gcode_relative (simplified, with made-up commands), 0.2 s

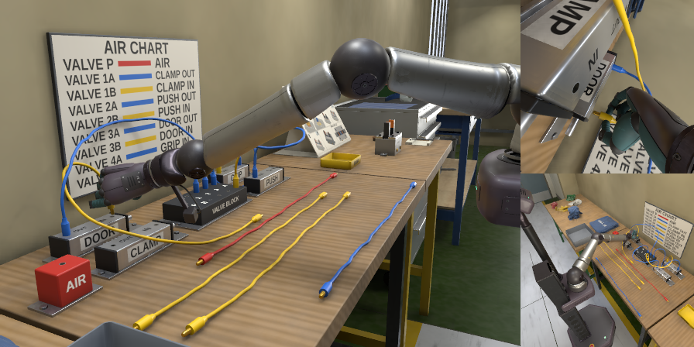R 860 288 80, 86 -33 -39, 34 94 -4, 3, tips 18 34 106, 19 58 108, 7 45 63, -10 43 55, -22 42 51. Base. Camera 126 968 366, 46 -86 -24, -88 -47 -2

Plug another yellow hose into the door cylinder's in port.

G91 G1 X0.6 Y-0.3 Z-2.5 A0.1 B0.1 C-0.1 S0.0
